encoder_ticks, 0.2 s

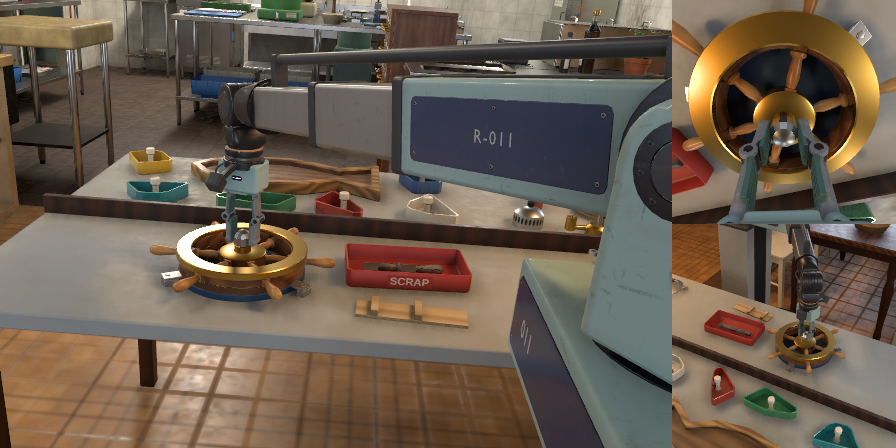R joints 55 82 163 164 0 -82 -130, 501 -634 74, 0 0 -100, 97 -25 0, 30. Torso joints 666. Base. Camera 288 393 500, 5 -93 -36, -100 -7 7
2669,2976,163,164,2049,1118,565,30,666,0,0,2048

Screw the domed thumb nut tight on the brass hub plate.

2669,2976,163,163,2049,1119,963,15,666,0,0,2048
